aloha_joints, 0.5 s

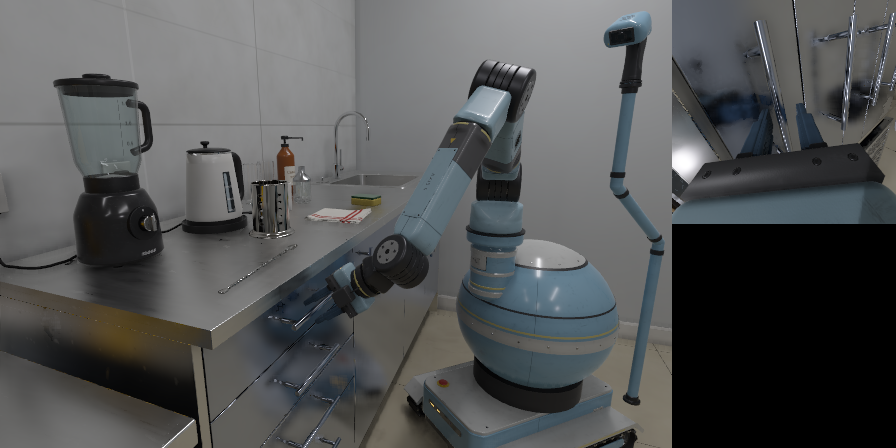R joints -48 55 -21 91 -60 44 40, 884 274 33, 58 -58 -57, -41 40 -82, 35. Camera 1121 1034 407, -34 -91 -23, -93 36 -2
[-0.840, 0.965, -0.366, 1.587, -1.044, 0.774, 0.694, 0.37]

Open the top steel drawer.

[-0.840, 0.964, -0.366, 1.589, -1.044, 0.773, 0.694, 0.00]
